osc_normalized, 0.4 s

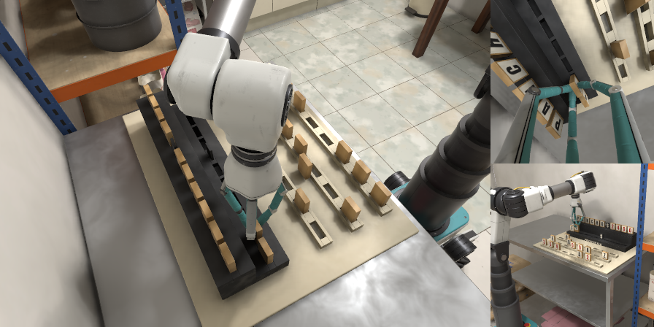R 647 -21 914, 8 3 -100, -51 86 -1, 5, tips 0 -4 199, 15 10 200, -4 3 199. Base. Camera 749 209 1457, -23 -53 -81, -89 46 -5

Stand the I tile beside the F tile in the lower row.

[0.002, -0.003, -0.062, 0.000, 0.000, 0.000, 0.94, 0.000, 0.000, 0.000, 0.000, 0.000, 0.000, 0.000, 0.000, 0.000, 0.000, 0.000, 0.000]
